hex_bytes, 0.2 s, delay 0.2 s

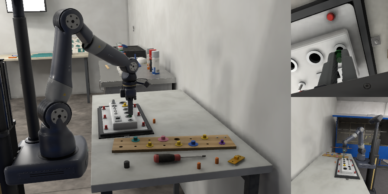R -83 438 1358, -1 100 0, 15 0 -99, 10. Base. Camera 531, -1 26 97, 100 3 0

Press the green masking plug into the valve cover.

7F67FB8A3800800800FFF800800800
